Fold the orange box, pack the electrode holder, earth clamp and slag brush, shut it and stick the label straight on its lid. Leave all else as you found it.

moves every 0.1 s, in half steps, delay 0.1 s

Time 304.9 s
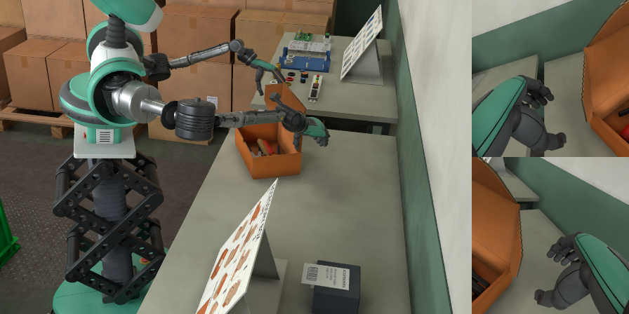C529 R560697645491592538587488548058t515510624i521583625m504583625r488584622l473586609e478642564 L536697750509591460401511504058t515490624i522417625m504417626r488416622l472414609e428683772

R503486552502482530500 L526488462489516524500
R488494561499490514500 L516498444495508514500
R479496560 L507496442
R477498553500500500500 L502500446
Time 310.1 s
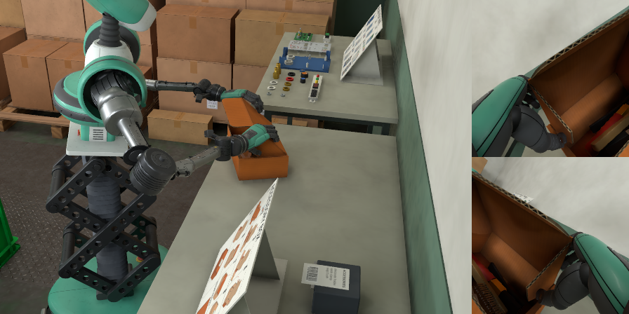C529 R526709662546571553555430546054t513512624i521582626m504580625r488575622l473577609e446675556 L516710718563572469431569521058t516490624i521416625m504417626r488416622l472414609e392700772

R524502511500496500500 L515502509498496499500 B490510487
R521502511499496502500 L514502508498494499500 B491509489
R518502509499496502500 L512502504 B493507491
R512500507 B495505494
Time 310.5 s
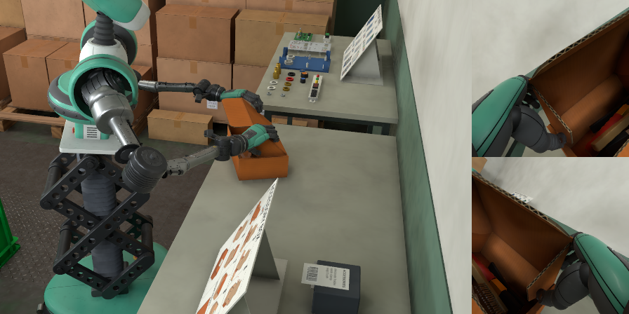C529 R525709662546571553555430546054t513512624i521583626m504580625r488575622l473577609e441675559 L516710719563571469432570521058t515490624i521416625m504417626r488416622l472414609e392702773

R508502506500498500500 L506502502i499501500 B497503496
R505502504
L503502502499498502500
hold
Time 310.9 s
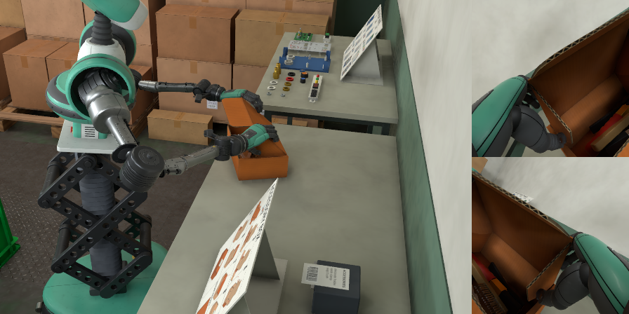C529 R525709662546571553555430546054t513512624i521583626m504580625r488575622l473577609e440676560 L516710719563571469432570521058t515490624i521416625m504417626r488416622l472414609e392702773

hold
L500502503500500500500
hold
Lt501500501
Li501500500
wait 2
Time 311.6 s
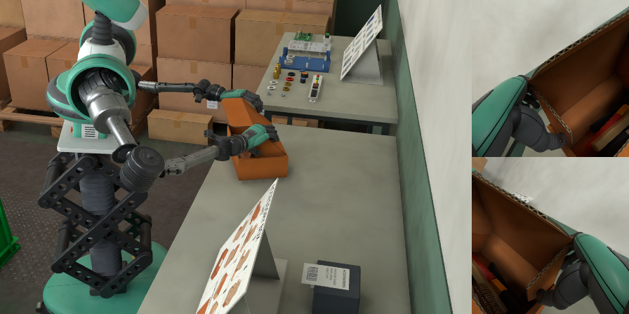C529 R525709662546571553555430546054t513512624i521583626m504580625r488575622l473577609e440676560 L516710719563571469432570521059t515490625i521416625m504417626r488416622l472414609e392702773

R488486486500504500500 Lt501499500
R476468472499506502500t502499500i500499500m500501500r500502500l500502500 Lt501498499i500503500m500501499
R472448461499510504500t502496500i500502500m500505500r500508500l500506501 Lt501492499i499506500m500503499r500506500l500506500
R478436463500516510500t501494500i500506500m500507500r500512500l500512500 Lt501486498i499510499m500505499
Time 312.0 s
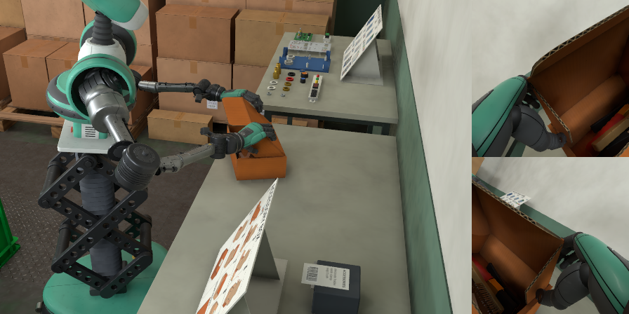C529 R521703657548572551558431544055t515511624i521582626m504581625r488577622l473580610e437669555 L516710719563571469432570521057t515489624i521416625m504418625r488417622l472416610e392702773

R490426467499520517500t500494500m500507500r500511500l500508500 Lt501491500i499507500m500503500
R501418473497522523500 Lt501494500i500508500m500504500r500505500l500504500
R504408475495526529500l500503499 Lt501499500m500503500r500506500l500505500
R500400477493530535500i500501500 Lt501501500i500506500
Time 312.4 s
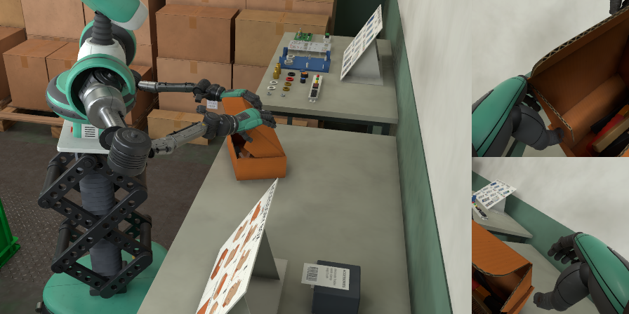C529 R520687650544579542573441534067t515506624i521587626m504588625r488588622l473588609e435655551 L516710719563571469432570521046t514482624i521418626m504422625r488425622l472423610e392702773

R484418505488532536500 Lt501502500
R462456549479532537500e581490545 Lt501502500m500501500
R450494585470530535500e622500581 Lt501502500i500504499
R446516600468528531500 L502504504t501502500
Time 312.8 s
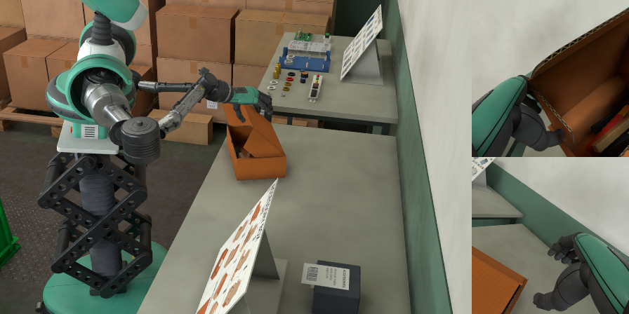C529 R513676656530593523591465521068t515505624i521588626m504588625r488588622l473589609e449651559 L516710718563571469432570521048t514484624i521419626m504423625r488428622l472425609e392703773

R453530597472522524500 Li500503500
R463542588481514515500 Lt501502500
R474552576487506510500
R482558567492502507500e536516571
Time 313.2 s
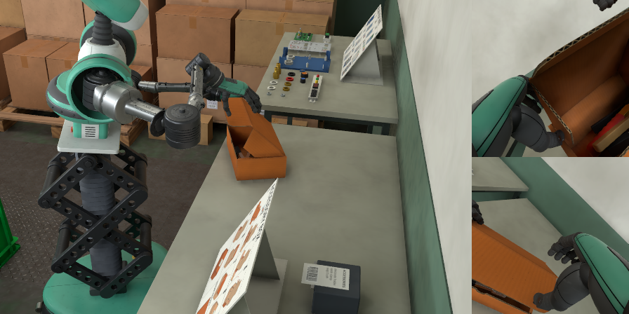C529 R504684673519598506597480515068t515505624i521588626m504588625r488588622l473589609e468654581 L516710719563571469432570521050t514486624i521419626m504423625r488428622l472425609e392703773

R489558550493502502500 Lm500499500
R498558529497500498500
R501546511
R503526502 Lm500501500l500501500
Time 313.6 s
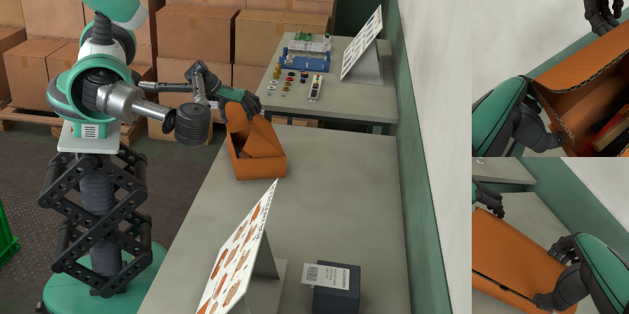C529 R503695679519598502597480515071t514503624i521589626m504589625r488588622l473589609e471658589 L515710719563571469431570521051t513488624i521422626m504422625r488428622l472425609e392702773

Rt502503501 Lt502500501i500497500m500496501r500491500l501492500
R503506502t502504501i500499500 Lt502502501i500495500m500494501r500488500l500489500
Rt502505501 Li500495500m500494500
Rt501507500i500498500m500499500r500495500l500497500 Lt503502500
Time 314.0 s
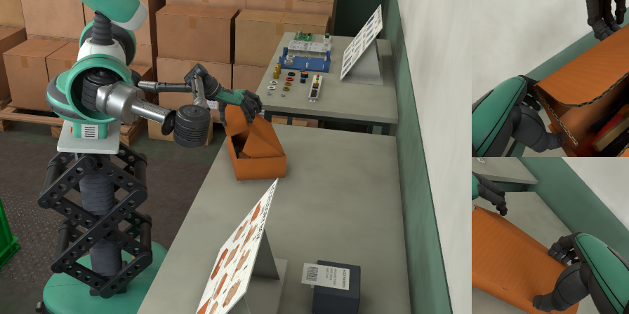C529 R503696679520598503597480515072t514502624i521589625m504589625r488588622l473589609e471658589 L515710719563571469432570521057t513490625i521418626m504417626r488417622l472415610e392702773

Rt501510500i500497500m500498500 L498496506499502504500t503503500i500497500m500497500r500497500l500497500
R505506504 L485478516499504512500t503509499i500492500m500492500r500493500l501496499
R504506505t501508500i500496500m500497500r500497500l499500499 L482458524496508525500t503512499i500490500m500490500r500490500l501494499
R502506504501502498500t500507500i500496500m500496500r500497500l499500498 L500446526493510542500l500494498
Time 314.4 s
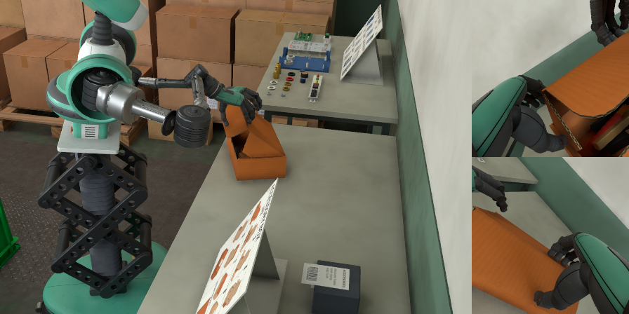C529 R503696679519598503597480515062t515510624i521587625m504587625r488584622l474583611e471659589 L513706721556576467427564522072t516497624i521410626m504410625r488410622l473411609e393696779

R502506504i500495500m500496500r500496500l499500498 L527442524492512560500t499503500l500496499
R504508505t500505500m500496500r500496500l499498498 L548442519492512570500m500499500l500497499
R504508505t500503500i500496500m500496500r500496500l499498499 L558452507497518563500
Rr500496500l499497500 L564476476509534535500
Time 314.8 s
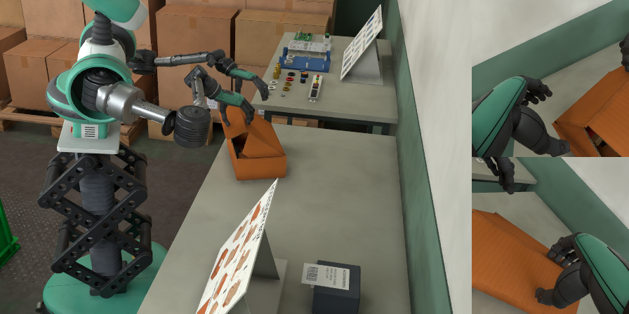C529 R503697680520598503597480514054t515514624i521583625m504583625r488580622l473581609e471659589 L519695724516590460408528528079t516501624i521407626m504406625r488406622l473406607e415683783

R502506504500498497500t500501500 L569502450520548500500
R505506504m500498500r500499499l500498500 L567520436526556477500
R505506504r500499499 L566530434528556466500t500499500
R505506504 L564536433526556462500
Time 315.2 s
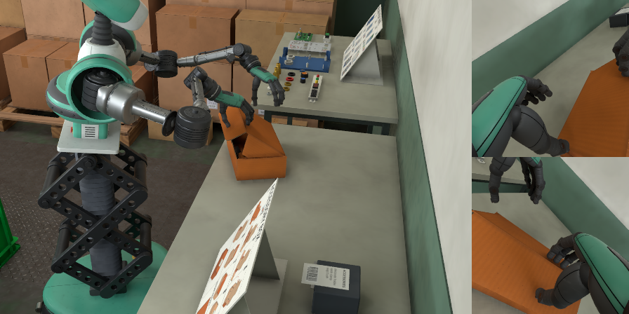C529 R503698680521598503596478515053t514513624i521581625m504581625r488578621l472578609e471660589 L532698712510595471428527564079t515500624i521407626m504406625r488406622l473405607e435682770

R505506504l500499500 L564536433526558462500
R506508502501500498500 L564538436526558462500
R506508502t501502500 L558542441525552464500
R506508502500502497500t501502500 L540558458518538473500
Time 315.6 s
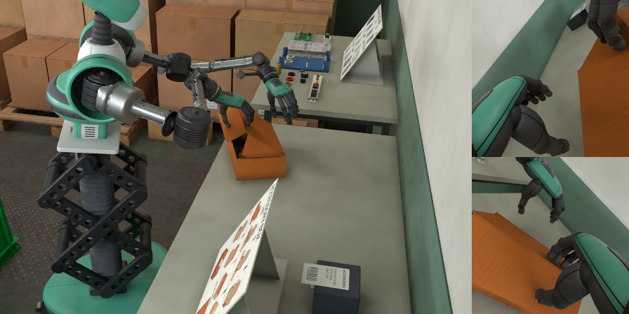C529 R503698680522597504596478515054t514512624i521581625m504581625r488577621l472578609e471660589 L545705699525595481467527591078t515500624i521407626m504406625r488406622l473405607e449678753

L521572476511524483500
R505506504 L506580492505510491500
R505508504 L496578499
R506508502501500498500 L489564501
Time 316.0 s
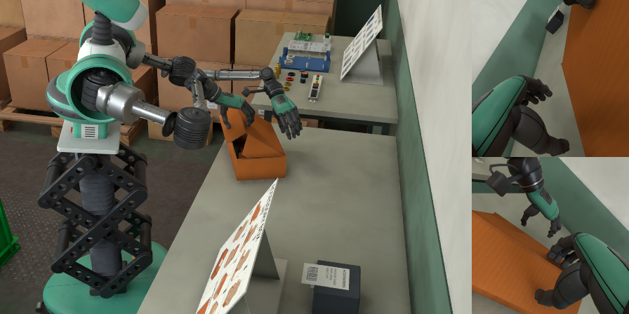C529 R504699680523597503596477514055t514511624i521581625m504581625r488577621l472577609e471660590 L547720695530594483479524595078t515500624i521407626m504406625r488406622l473405607e450681746

R510510503501500496500 L487546500
R524520506500500493500 L493524502
R537528508501500488500t500503500
R547526508501500488500e498506499
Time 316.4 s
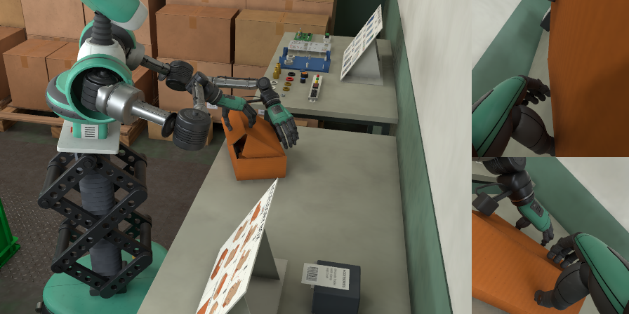C529 R508702681528596504595472514058t514508624i521581625m504581625r488577621l472577609e471662590 L545725695531594483479524595078t515499624i521407626m504406625r488406622l473405607e448684746

R547522508501500496500e500500503
R538522506497500520500e504494508 L502504501
R522528504495500539500t502500500i500505500m500506500r500509500l500511500e505494509
R510532503496500535500t502498500i500507500m500508500r500511500l501510500
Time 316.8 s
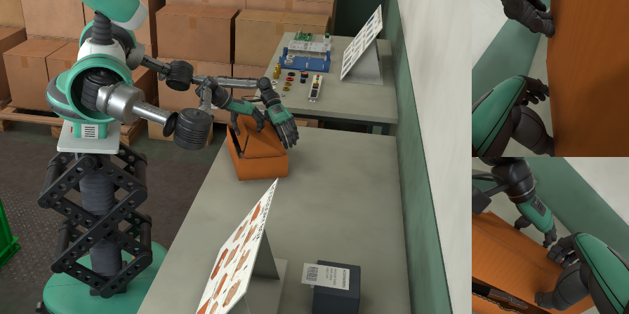C529 R514706682517599502597483515062t514505624i521582625m504583625r488579621l472580609e472661592 L545725695531594483479524595078t513500624i521407626m504406625r488406622l473405607e448684746

R503530502498500519500i500507500m500507500r500511500l501508500 Lt503500501
R502520501i501505500r500505500
Rt502506501 Lt504500501
Rt502507501m501500501l500501500
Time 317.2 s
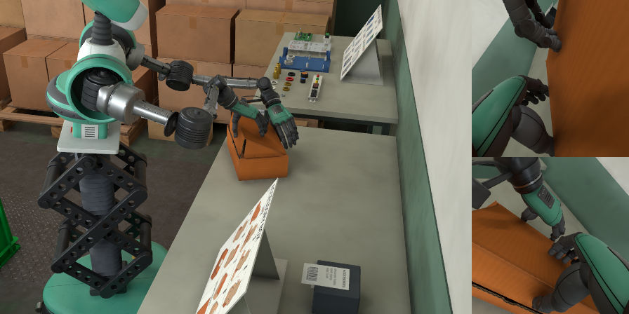C529 R513709682510599502598490515076t514500624i521590625m504591624r488589621l473588609e472662592 L545725695531594483479524595079t513501624i521407626m504406625r488406622l473405607e448684746

R503502502500500500500t502509501m501499502l499502500 L503504502500500500500t505499501
Rt502511501i500499500m501498502 Lt505498500
Rt502511500m500497501 Lt505498500
Rt502512500i500498500m500496500l500501500
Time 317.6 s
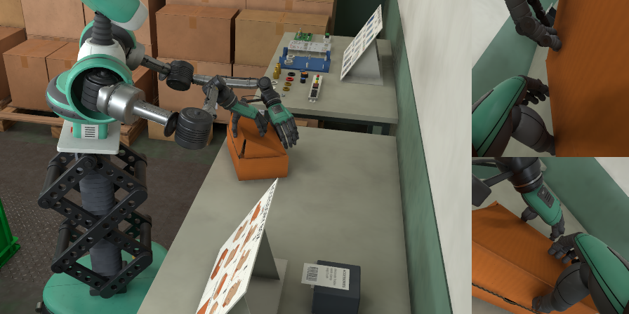C529 R513709682511599502598489515076t515500624i521590625m504592626r488589621l473589609e472662592 L545725696530594483480524595078t515500625i521407626m504406625r488406622l473405607e448683746

Rt502513500m500495500
Rt502513500i499497500
Rt502513500m500494500
Rm500493500
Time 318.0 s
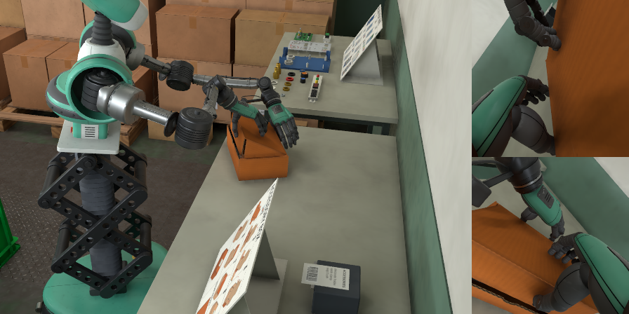C529 R513709682511599502598489515072t515503624i521589625m504592626r488589621l473590609e472662592 L545725696530594483480524595078t515499625i521407626m504406625r488406622l473405607e448683746

R503510502499500504500t502513500i500497500
R503516502500502507500m500492500 L500504500499498502500
Rm500492500
R502514501m500492500
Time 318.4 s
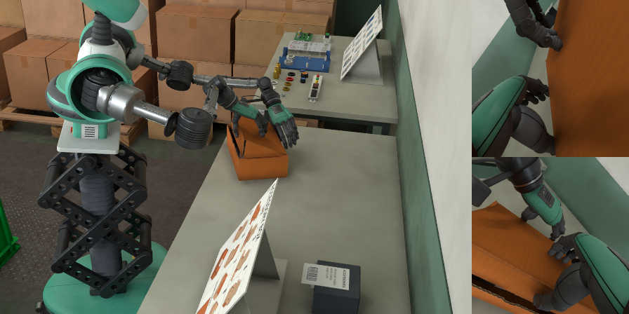C529 R513709682510599502598490515070t515504624i521588625m504590625r488589621l473590609e472662593 L545725696530594483479524595078t515499624i521407626m504406625r488406622l473405607e448683746

Rt502513501i500498501m500492501 Lt503501500
Rm501491501
hold
hold
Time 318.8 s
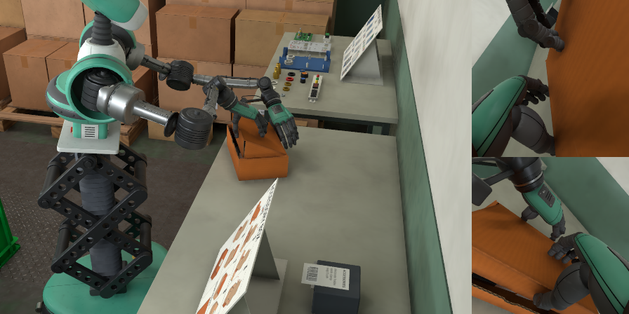C529 R513709682510599502598490515068t515505625i521588626m504590625r488589621l473590609e472662593 L545725695530594483480524595078t515500624i521407626m504406625r488406622l473405607e448683746

Rm500490500
R503512502500500507500
hold
Rt502512499m500490500
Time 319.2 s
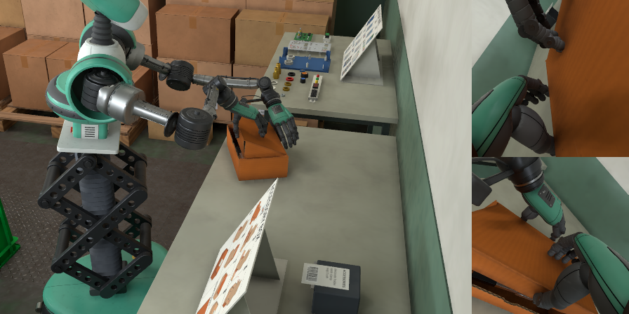C529 R513709682510599502598490515067t515506625i521587626m504589625r488589621l473590609e472662593 L545725695530594483480524595078t515500624i521407626m504406625r488406622l473405607e448683746

Ri500499499
R497516500i500500499m501490500 Lt504500500
R487522497m501489500
R475526496499500504500t501510499
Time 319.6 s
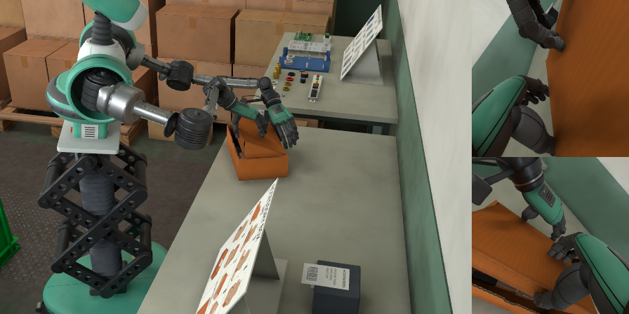C529 R513710682510599502598490515067t516507624i521588625m504591625r488589621l473590609e471663592 L545725695530594483480524595078t515500624i521407626m504406625r488406622l473405607e448683746

R465520496500500500500 L500504500
R462520496501500496500m500484499
R467524497502500491500t500507500 Lt502500500
R474530498501500488500t499502500i500501500m500490499 L502504501
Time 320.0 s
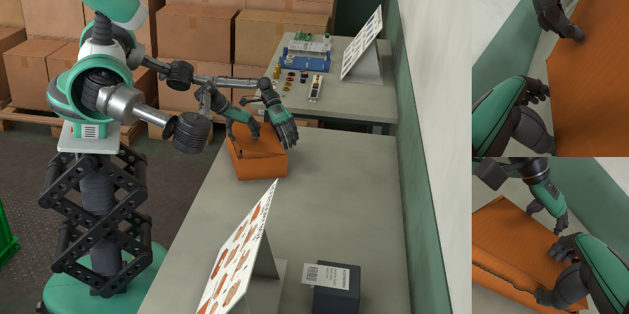C529 R506714681516599502598484515055t517515624i521587625m504582625r488589621l473590609e470665590 L545725695530594483479524595079t517500624i521407626m504406625r488406622l473405607e448683746

R481536498503500490500t499494501m500495500 Lt501499500
R490534500502500494500t499491501m500498500e494512495
R494528501t499492500m500501500 Lt500499500
R499516502m499503500
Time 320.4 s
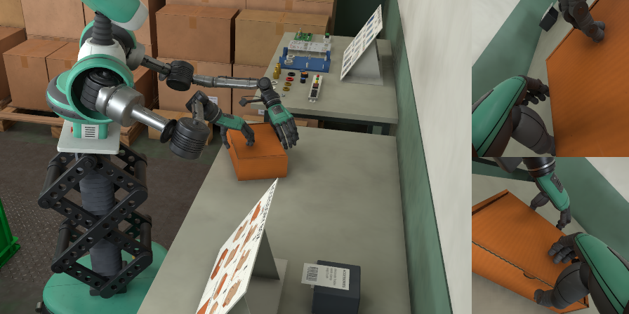C529 R504719680522598504596478515061t515508625i521588625m504580625r488589621l473590609e469668590 L545725695530594483479524595078t516500624i521407626m504406625r488406622l473405607e448683746

R499512502499500502500t500498500m499504501
R502510501t500499500m500505501
Rm500505501 Lt501500501
Rm500506502
R502496501m500508502 L508488503t500493500i500505500m500506500r500505500l500505502
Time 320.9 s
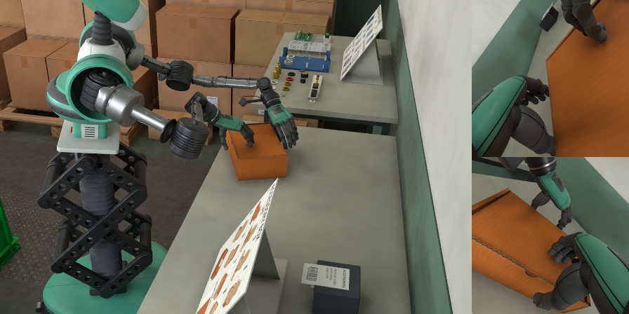C529 R503719680522597503596478515064t515506624i521588625m504582624r488589621l473590609e469668590 L545725695530594483479524595079t515500625i521407626m504406625r488406622l473405607e448684746

R497472500m500509502 L518464503t500489500i500510500m500511500r500510500l500510502
R495440496 L517430508500498500500i500511500m500512500r500511500l500511502
R493410492499498502500m500500499e505456481 L502402514499496502500t500490500i500511500m500512500r500511500l500511500
R504408472499490504500 L474404533498486506500t500491500i500509500m500505500r500510500l500503500
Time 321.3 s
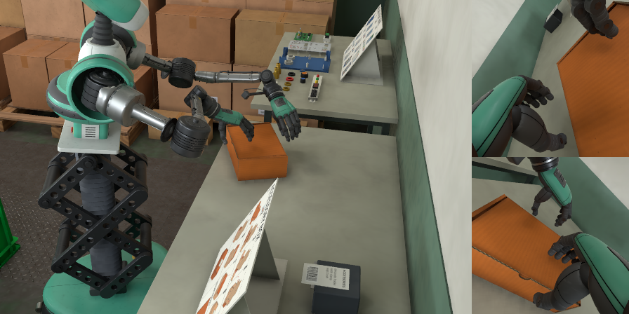C529 R502709679521598503596479516069t515506624i521588625m504590626r488589621l473590609e470664588 L547713696530594483478524594055t515489625i521418626m504419625r488417622l473418610e450679748

R520426442498478506500m500498500 L443432557496474512500t500497500i500505500m500505500r500505500l500503500
R533454414497470510500 L420462577495466516500t500498500i500504500m500503500r500504500l500502500
R540470402499466512500 L412474584494462518500t500501500i500501500m500501500l500503500
R533480422498472509500 L411478586495460519500t500492499i500505499m500502499
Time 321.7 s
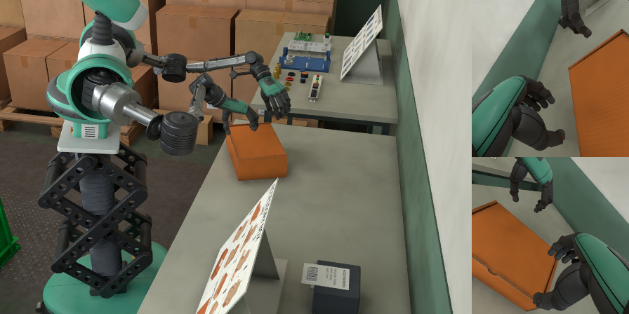C529 R507697664514599505593485534068t515506624i521588625m504588626r488589621l473590609e459655569 L532701710524596486456523586045t515484625i521425626m504424625r488424622l473421609e437683767

R518490461499486504500 L411480586494460521500t500498500i500501500m500501500e412492588
R506498492 L406482576494462521500t500494499i500503499m500502499
R502500504500500500500 L398486560497462520500t500501500i500498500m500500501
L394492519500464520500
